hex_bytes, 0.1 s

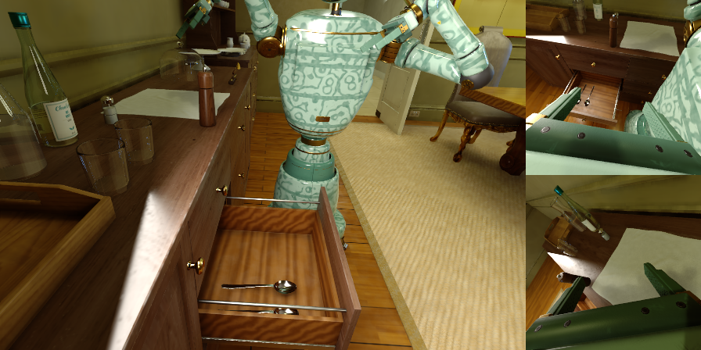R -291 42 1171, -39 64 -67, -63 34 69, 104. L 347 55 949, -77 62 -12, -3 15 99, 110. Camera 833, 2 49 87, 100 -4 0

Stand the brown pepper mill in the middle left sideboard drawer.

83981B8BB84D7B573A0DF800800800800800800000
